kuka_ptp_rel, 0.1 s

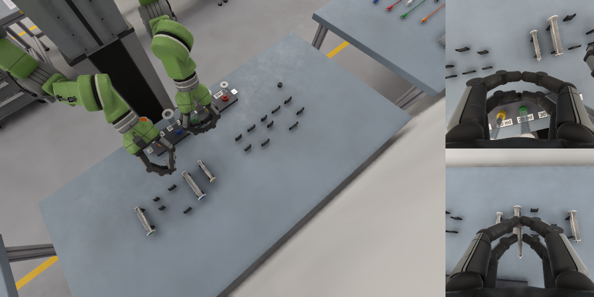R joints -26 -28 38 105 140 88 -94, 500 -57 136, 68 7 -73, 7 -100 -3, 0, tips 18 -6 146, 18 7 146, -18 10 147, -18 -10 147. L joints -15 -28 52 95 138 122 -132, 463 96 129, 35 -9 -93, -25 -97 0, 0, tips 18 9 130, 18 -4 130, -18 -12 131, -18 11 130. Torso joints 796. Base. Camera 750 -6 675, -33 18 -93, 62 79 -7

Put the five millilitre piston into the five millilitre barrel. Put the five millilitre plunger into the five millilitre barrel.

R: PTP_REL {A1 -0.19, A2 -0.02, A3 -0.11, A4 0.04, A5 -0.16, A6 -0.19, A7 0.37}
L: PTP_REL {A1 -0.17, A2 -0.51, A3 0.03, A4 0.54, A5 -0.10, A6 0.07, A7 0.11}
